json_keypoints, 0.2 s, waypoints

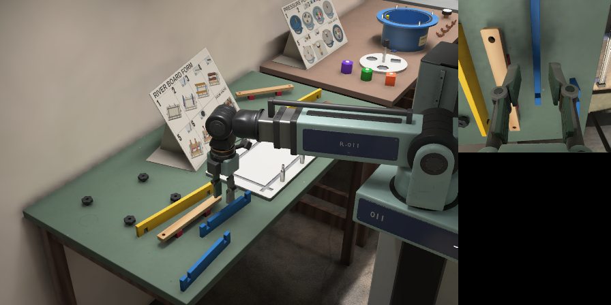R 203 -481 87, 0 0 -100, 7 100 0, 33. Base. Camera 1165 263 994, -67 -51 -54, -59 80 -1
{"arm": {"points": [202.8, -481.1, 206.5, 200.8, -507.7, 86.5, 204.5, -454.5, 86.5]}, "base": [0.0, 0.0, 0.000]}

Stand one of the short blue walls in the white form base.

{"arm": {"points": [201.5, -480.7, 197.0, 199.5, -507.3, 77.0, 203.2, -454.1, 77.0]}, "base": [-0.1, 0.0, 0.000]}
